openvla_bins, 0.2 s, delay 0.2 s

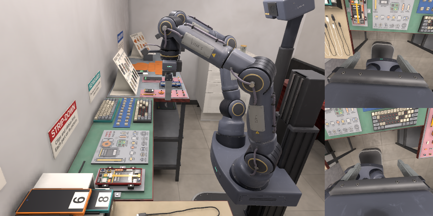R 61 -212 1073, -3 90 44, 1 -44 90, 110. L 20 -65 795, -3 90 44, 1 -44 90, 110. Base. Camera 604, 3 -90 -44

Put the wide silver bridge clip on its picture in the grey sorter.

126 128 129 128 128 128 255 126 128 129 128 128 128 255 158 112 131
